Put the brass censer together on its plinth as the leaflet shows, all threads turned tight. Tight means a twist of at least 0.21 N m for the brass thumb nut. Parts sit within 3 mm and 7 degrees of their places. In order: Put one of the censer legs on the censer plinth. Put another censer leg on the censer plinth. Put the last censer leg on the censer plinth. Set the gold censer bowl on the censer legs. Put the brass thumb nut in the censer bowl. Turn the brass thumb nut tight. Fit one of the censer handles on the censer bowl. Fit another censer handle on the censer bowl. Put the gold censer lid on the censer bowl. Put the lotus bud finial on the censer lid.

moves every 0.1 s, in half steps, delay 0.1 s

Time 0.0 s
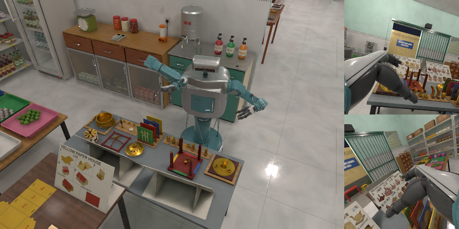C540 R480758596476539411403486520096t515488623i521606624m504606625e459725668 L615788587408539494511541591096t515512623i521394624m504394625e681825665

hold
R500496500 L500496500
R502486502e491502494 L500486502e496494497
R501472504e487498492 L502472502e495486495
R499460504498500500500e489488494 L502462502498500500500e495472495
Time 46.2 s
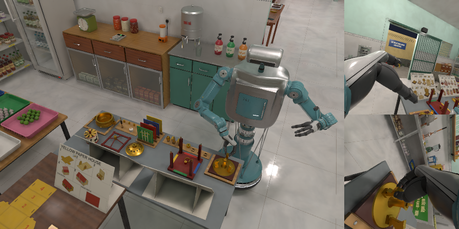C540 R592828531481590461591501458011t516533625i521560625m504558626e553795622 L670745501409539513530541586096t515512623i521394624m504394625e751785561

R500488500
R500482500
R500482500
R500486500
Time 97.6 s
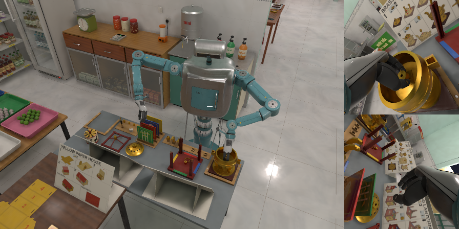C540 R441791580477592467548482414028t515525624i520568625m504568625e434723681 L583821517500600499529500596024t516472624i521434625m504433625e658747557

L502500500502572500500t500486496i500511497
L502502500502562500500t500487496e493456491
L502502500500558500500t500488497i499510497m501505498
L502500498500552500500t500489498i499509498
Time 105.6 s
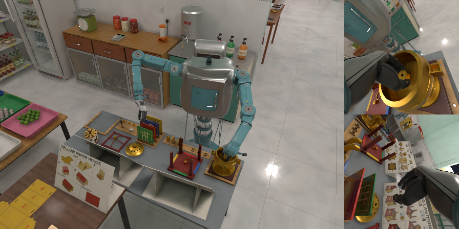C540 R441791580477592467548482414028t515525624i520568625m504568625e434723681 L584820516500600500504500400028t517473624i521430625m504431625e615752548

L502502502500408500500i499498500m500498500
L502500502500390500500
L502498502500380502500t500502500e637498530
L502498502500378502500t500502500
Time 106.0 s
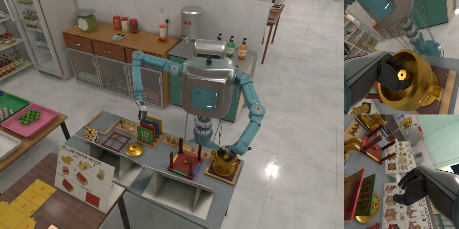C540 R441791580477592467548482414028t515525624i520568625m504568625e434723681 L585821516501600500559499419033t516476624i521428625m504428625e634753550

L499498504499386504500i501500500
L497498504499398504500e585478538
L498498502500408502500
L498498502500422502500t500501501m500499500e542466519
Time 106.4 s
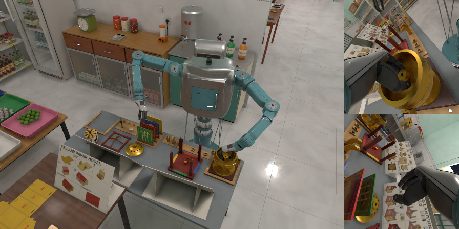C540 R441790580477592467548482414028t515525624i520568625m504568625e434723681 L585821517501600500599498487035t516477624i521427625m504428625e656750557

L497500504499436504500
L498500502500442502500
L498500502500442502500t500501500e510482504
L498498502500440502500
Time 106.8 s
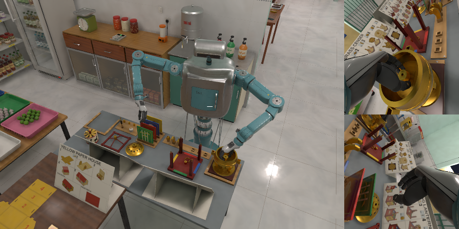C540 R441791580477592467548482414028t515525624i520568625m504568625e434723681 L585821517501600500593499537036t516478624i521427625m504427625e663744560

L498498502500438502500
L498500500500436500500
L498500498500428500500
L496498497498410502500
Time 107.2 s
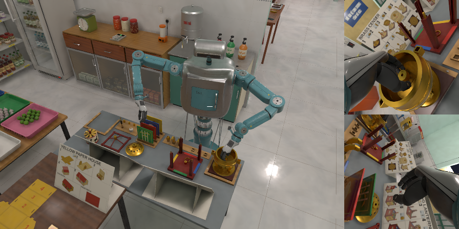C540 R441790580477592467548482414028t515525624i520568625m504568625e434723681 L584821518501600501568499573037t516479624i521427625m504427625e664746561

L496498497498392502500e447534475
L496500497498382502500
L499500496500380500500
L498502498500378500500e400540470
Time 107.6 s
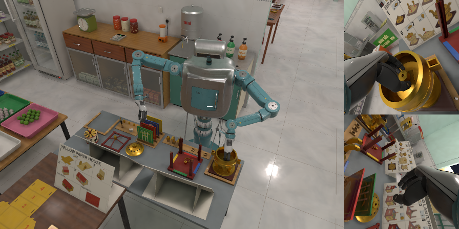C540 R441790580477592467548482414028t515525624i520568625m504568625e434723681 L584820517499600500502500600037t516479624i521427625m504427625e654753557

L498500498500380498500t500497500i500503500m500503500
L498500500500394498500t500495500i500505500m500504500e407528485
L500502502502416498500m500504500e427506486
L500502502502452498500t499496500i500505500m500504500e457490489
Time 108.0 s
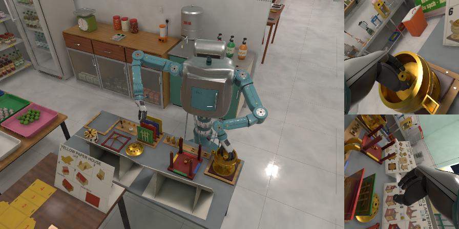C540 R441791580477592467548482414028t515525624i520568625m504568625e434723681 L583820516499600499427500568033t516477624i521430625m504429625e635761553

L500500500500482498500t500498500i500502500m501500500
Lt501487497i499508498m501503499
Lt502476492i499515495m501507497
Lt502478492
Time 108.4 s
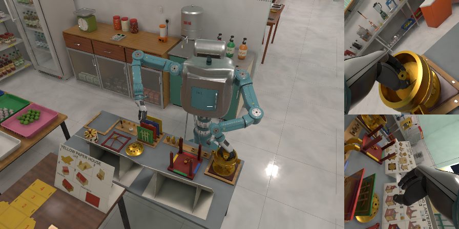C540 R441790580477592467548482414028t515525624i520568625m504568625e434723681 L584820517500600500414500550027t515473624i521433625m504431625e629760551

Lt501484495i499512496m500507498
Lt501485496i499511497
L500500502500522500500t501485496e517488497
L500498502500556500500t501485496m500506499
L502498502502586500500t501486497i500510498m500505499
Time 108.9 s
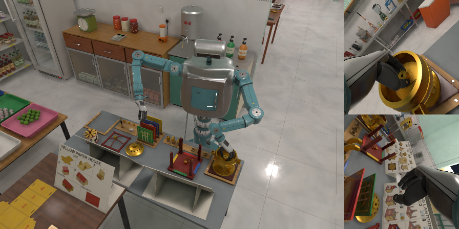C540 R441791580477592467548482414028t515525624i520568625m504568625e434723681 L584820517500600500417501555024t516472624i521434625m504432625e630759551

L502498502502606500500e587466514
L502500502500618500500t500485496i500511497
L502500502500622500500
L504500503500622500500t499487496i499509497e590458535
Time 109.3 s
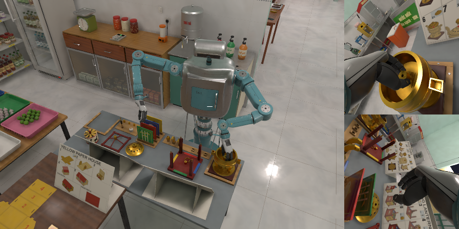C540 R441790580477592467548482414028t515525624i520568625m504568625e434723681 L584820517500600500474500597024t516472624i522434625m504433625e647753554

L504500503502622500500t499490497i499507498m500504499
L504500503502608500500t499491497i499506498m500503499e549456522
L504500501500582502500t499492498
L504500501502566502500t500491498i499508498m501504499e506462499
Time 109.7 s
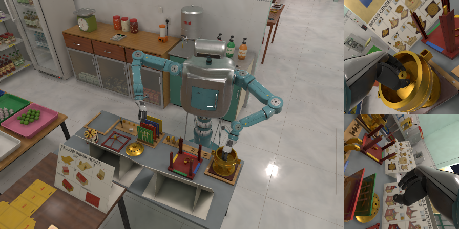C540 R441791580477592467548482414028t515525624i520568625m504568625e434723681 L584820518501600501556499583025t516472624i521433625m504432625e661744559

L504500501502562500500t500488497i499511497m501506498
L504502499500558500500t500486496i500512497
L505500497500550500500i500512497m500507498
L503500496500548500500e494514497
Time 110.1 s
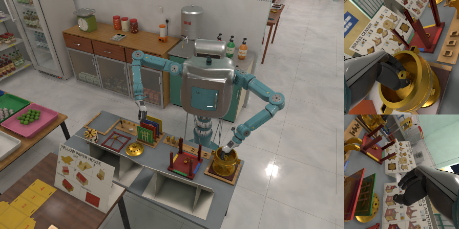C540 R441791580477592467548482414028t515525624i520568625m504568625e434723681 L584820518501600500587500550024t516471624i521433625m504432625e661737558

L503500496500548500500t500487496i499511497e501542504
L503500496502548500500m501505498
L503500496502562500500e484556499
L503500496500584500500t500488497i499510497e461566490
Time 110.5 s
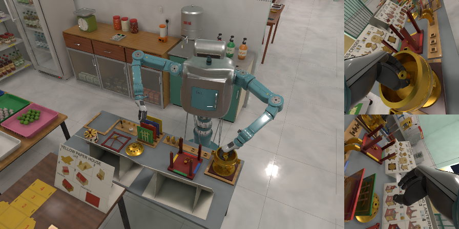C540 R441790580477592467548482414028t515525624i520568625m504568625e434723681 L584820518500600500599500517024t516472624i522433625m504432625e660742558

L505502497500602500500
L503502496500614498500t500486496m500506498
L501502494502620498500
L501502496502622498500
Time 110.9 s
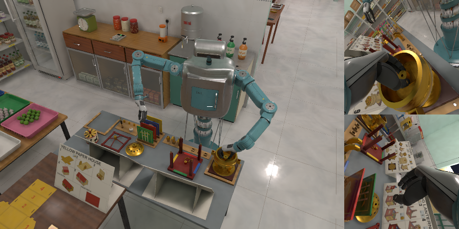C540 R441790580477592467548482414028t515525624i520568625m504568625e434723681 L585820517500600499586500449024t516472624i521433625m504432625e647752554

L501500496500616498500t500491498i500507498m500504499e364490474
L498500498500602498500t500499500i500501500m500501500
L498500498500578498500t500501500i500499500m500499500
L498500498500542498500t500501500i500499500m500498500
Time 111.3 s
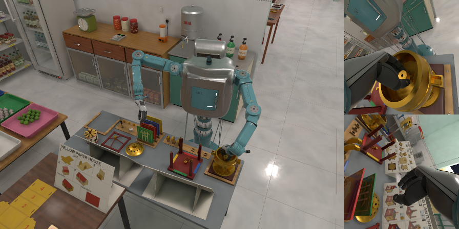C540 R441790580477592467548482414028t515525624i520568625m504568625e434723681 L585820517499600500522500402025t516472624i522433625m504432625e621752548

L500500500500502498500t499502500i500498500m500497500
L502500500500458498500t499502500i500498500m500497500
L502502500500422500500t499504500i500497500e583500501
L502502500500396500500
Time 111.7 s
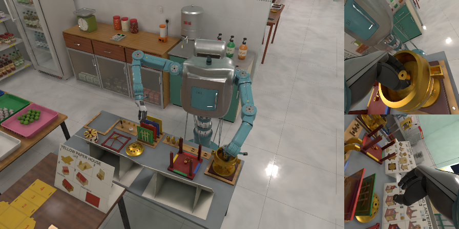C540 R441791580477592467548482414028t515525624i520568625m504568625e434723681 L585820516500600500516500401030t516474624i522430625m504429625e619752548

L502500502500384500500
L499498504500378502500t500502500e636492536
L499496504500380502500
L499498504500388502500
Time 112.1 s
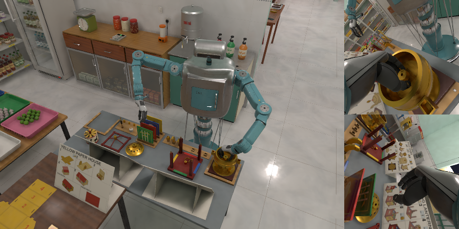C540 R441790580477592467548482414028t515525624i520568625m504568625e434723681 L585821517501600499582499443035t516478624i522428625m504428625e644752552

L498498502500398502500i499500500e572462530
L498498502499416504500e544446515
L498498502499436504500m500499500e523442506
L500500502500446502500
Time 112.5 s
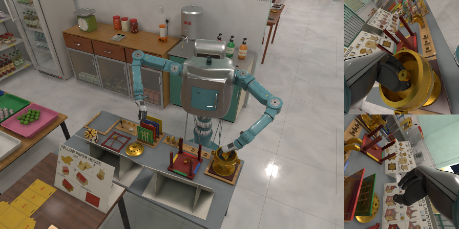C540 R441790580477592467548482414028t515525624i520568625m504568625e434723681 L585820517501600500599499512036t516478624i521428625m504428625e660744558

L500500502500450502500
L499500504500450502500
L498500502502446500500
L498500500502442500500
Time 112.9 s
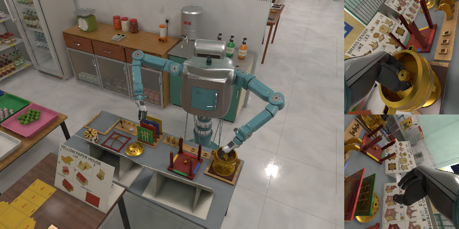C540 R441791580477592467548482414028t515525624i520568625m504568625e434723681 L585821518500600500588500548036t516478624i521428625m504427625e661737558

L498500498500442500500
L498498498498440500500
L498498498498420500500
L496500497498398502500e457534479
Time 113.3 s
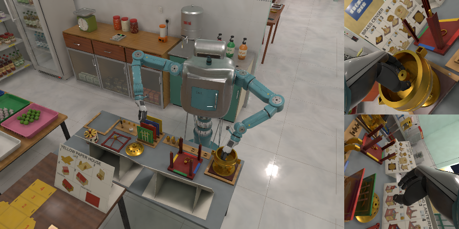C540 R441790580477592467548482414028t515525624i520568625m504568625e434723681 L584821518501600501561499579036t516478624i521428625m504427625e662743560

L496500497498384502500
L496500497500380500500
L498500498500378500500e402536468
L498500500500380498500t500499500i500501500m500501500
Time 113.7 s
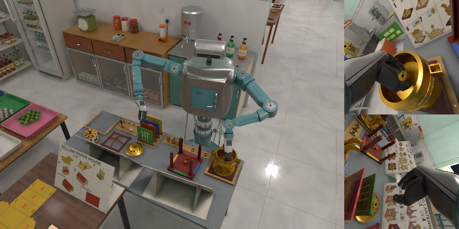C540 R441791580477592467548482414028t515525624i520568625m504568625e434723681 L584820517499600500486499599036t516478624i521428625m504427625e650751554

L498500500500390498500t500496500i500505500m500505500
L500502502502406498500e423526490
L500502502502440498500t499496500i500505500m500505500
L500502500500478498500t499497500i501500500m500504500
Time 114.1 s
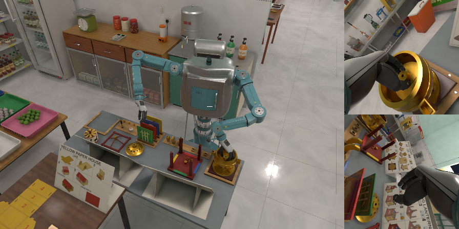C540 R441791580477592467548482414028t515525624i520568625m504568625e434723681 L584820517499600500420499560030t516476624i521431625m504431625e632758551

L500502502500524500500t500492498i500507498m500503499
L500500502500562500500t502479494i499515496m501506498
L500500502500592500500t503472489i499520493m501509496e570472507
L500500502500610500500t502475491i499518494
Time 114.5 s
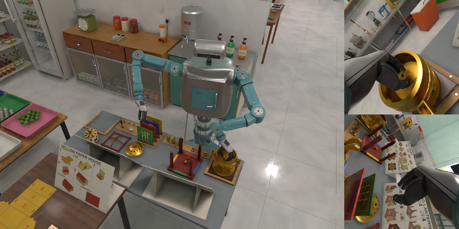C540 R441791580477592467548482414028t515525624i520568625m504568625e434723681 L584821517500600500426500568025t516473624i521433625m504433625e634757551

L502500502500620500500t502476492m500509497e597462524
L504500503500622500500t501478493i499517495
L504500503500622500500t501480494i499515496m500507498
L504500503500622500500t500483495i500513497e568458531
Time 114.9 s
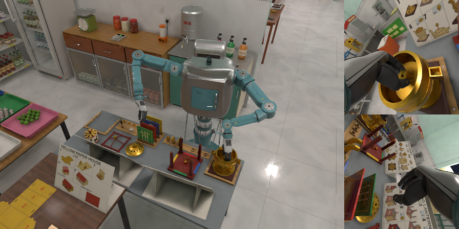C540 R441791580477592467548482414028t515525624i520568625m504568625e434723681 L584821517500600500500500600024t516472624i521434625m504434625e652750555

L506502501500604500500t500486496i500511497m501505498
L504502501502578500500t500489497i500509498m501504499e515458505
L504502501502562500500t499490498i499508498
L504502501502560500500t499491498
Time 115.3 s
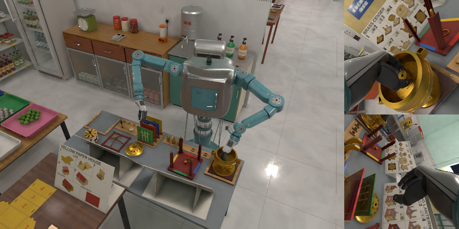C540 R441790580477592467548482414028t515525624i520568625m504568625e434723681 L584821518501600500567499574024t516472624i522433626m504433625e662741559

L504502501500556500500
L505502497500548500500
L505502497500544500500t501491498e498518500
L505502497500544500500e507544507
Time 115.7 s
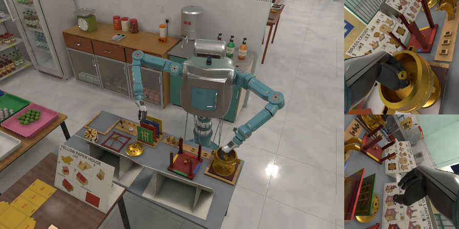C540 R441791580477592467548482414028t515525624i520568625m504568625e434723681 L584821518500600500591500542025t515472624i521433626m504432625e659735557

L504502499500544500500t500491498m500504499
L503502496500554500500e490554500
L505502497502578498500e467564493
L505502497502598498500
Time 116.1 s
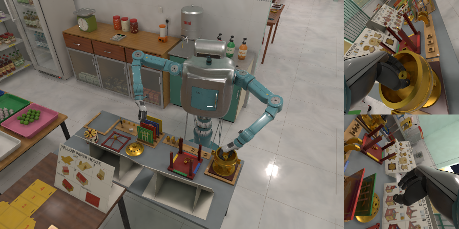C540 R441791580477592467548482414028t515525624i520568625m504568625e434723681 L584820517500600499600500509025t516473624i521433626m504433625e659744558

L505504497502610500500
L503504494500618500500t499492498i499508498
L501504494500622500500e368506463
L501502496500620498500t499494499i500506499m500503499
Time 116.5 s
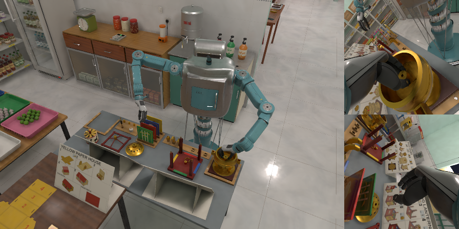C540 R441790580477592467548482414028t515525624i520568625m504568625e434723681 L585821517500600500578500437025t516472624i521433626m504433625e642752552

L501502496500606498500t500498500i500502500m500501500
L499502496500588498500t500501500i500499500m500499500
L498502498500552498500t500501500i500499500m500498500
L500502498500520498500t500502500i500498500m500498500
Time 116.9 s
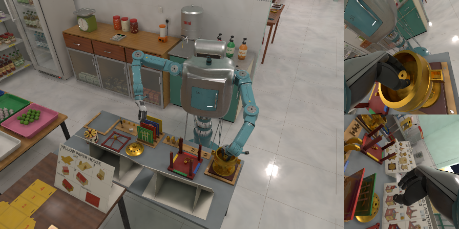C540 R441791580477592467548482414028t515525624i520568625m504568625e434723681 L585821517499600500512500401027t516473624i521431626m504432626e618752548

Lt500502500i500498500m500497500
L500500500t499504500i500496500m500496500
Lt499504500
Li500498500
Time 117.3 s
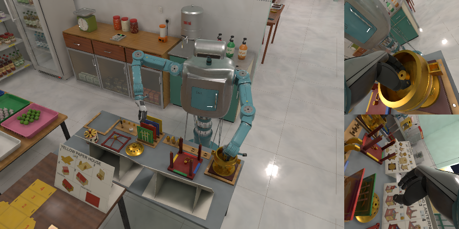C540 R441790580477592467548482414028t515525624i520568625m504568625e434723681 L585821516500600500503500400033t516476624i521429626m504429626e615752548

hold
L500500500500482500500
L500500500498448500500e551496498
L502500500498416500500
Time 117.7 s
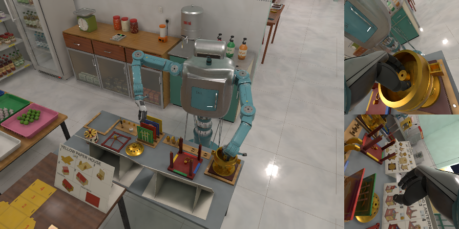C540 R441791580477592467548482414028t515525624i520568625m504568625e434723681 L584821516500600500508500400037t516479624i521427626m504427626e616753548

L502498502500394500500
L502500502500382502500e636498526
L502500502500378502500
L501498504500382502500
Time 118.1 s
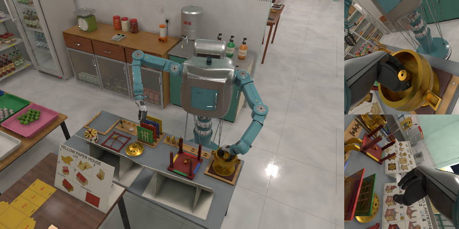C540 R441791580477592467548482414028t515525624i520568625m504568625e434723681 L585821516501600499571499430037t516479624i521427626m504427626e639752551

L497496504499390504500e595480540
L498498502497400504500e569454527
L498498502499420504500e539444512
L498498502499438504500
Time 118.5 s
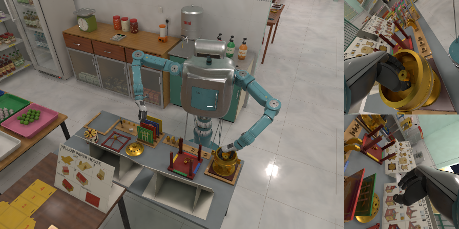C540 R441790580477592467548482414028t515525624i520568625m504568625e434723681 L585821517502600500600498502037t516479624i521427626m504427626e658747558

L500500502500448502500e510462502
L499500504500450502500
L499500504500450502500
L498500502500446500500
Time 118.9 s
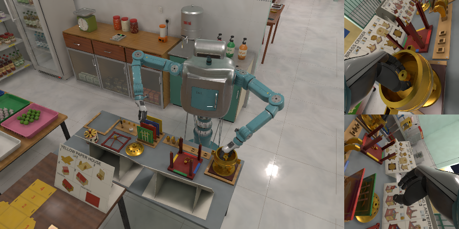C540 R441791580477592467548482414028t515525624i520568625m504568625e434723681 L585821517501600500591499542037t516479624i521427626m504427626e661738558

L498500500500442500500
L498498498500440502500
L498500498500432502500
L496500497500410500500e470530485
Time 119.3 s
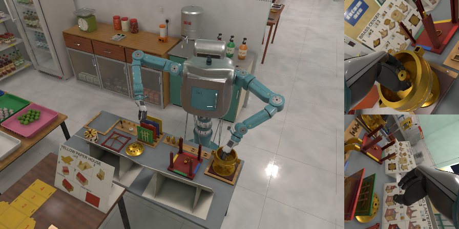C540 R441791580477592467548482414028t515525624i520568625m504568625e434723681 L584821518501600500567499574037t516479624i521427626m504427626e663743560

L496500497498388500500
L497498495498378502500
L496500497498378502500e408538467
L498502500500378500500
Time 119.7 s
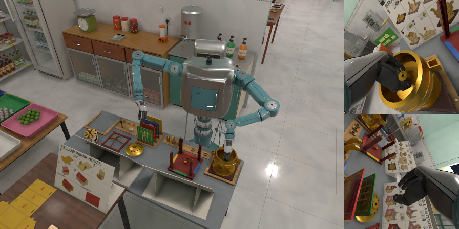C540 R441791580477592467548482414028t515525624i520568625m504568625e434723681 L584821517500600500499500600037t516479624i521427626m504427626e653750556

L498500500500382498500t500496500i500506500m500505500
L498502500502396498500t500495500i500507500m500506500e413530486
L500502500502420498500t500495500m500506500
L500500502500456498500t500498499i500503499m500501499
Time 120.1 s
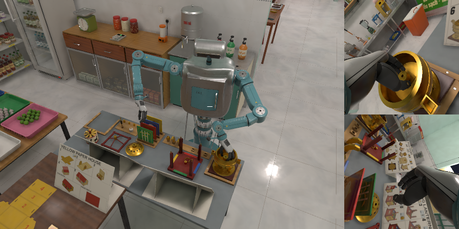C540 R441791580477592467548482414028t515525624i520568625m504568625e434723681 L583821517499600500425500567031t516476624i521431626m504430626e634758551

L499500504500496498500t500492498i500506498m500503499
L500500502500538500500t501486496i499511497m501504498
L500500502500574500500t501480494i499515495m501507497e554476503
L500500502500602500500t501479493i499516495m501507497
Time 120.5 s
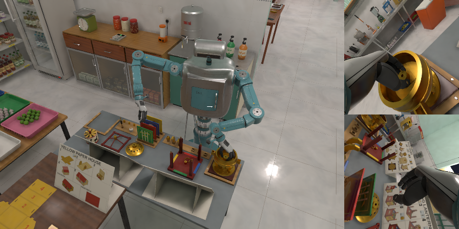C540 R441791580477592467548482414028t515525624i520568625m504568625e434723681 L583821517500600500420500560025t516472624i522433625m504432625e632758551

L500500502500616498500i499516495m500508498
L502498502500620498500t501480494m500507498e597460526
L502498502500622500500
L504500503502622500500t501482495i499514496m501506498
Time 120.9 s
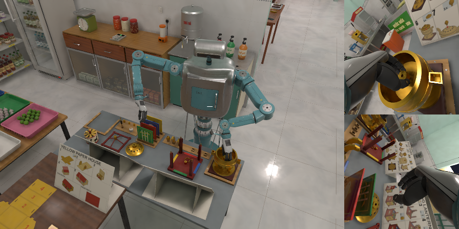C540 R441791580477592467548482414028t515525624i520568625m504568625e434723681 L583821517501600500487500599024t516472624i521434625m504433625e649752554

L504500503502616500500t501483495i499512496m501505498e560458528
L504500501500592500500t500486496i499511497
L504500501500572500500t500488497i499510497m500504499e508456499
L502502500502562500500
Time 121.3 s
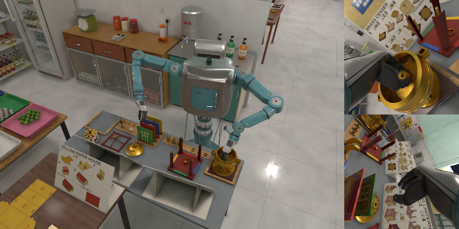C540 R441790580477592467548482414028t515525624i520568625m504568625e434723681 L584821518501600500562500579024t516472624i521434625m504433625e662744560

L502502500502558500500t500489497
L504500499500552500500
L505500497500548500500e496502497
L503500496500546500500e503534505
